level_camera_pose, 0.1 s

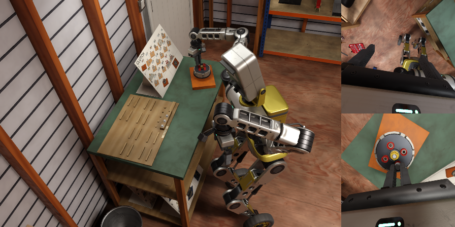R 42 1397 1659, 6 99 -11, -74 -3 -67, 11. L 94 1060 737, 0 100 0, -24 0 97, 110. Base. Camera 1527, -7 75 66, 100 10 0
R510849665506599489426497433011 L523765434500600500476500597110 B500500500

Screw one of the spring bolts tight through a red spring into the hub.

R511850664506599488426496433006
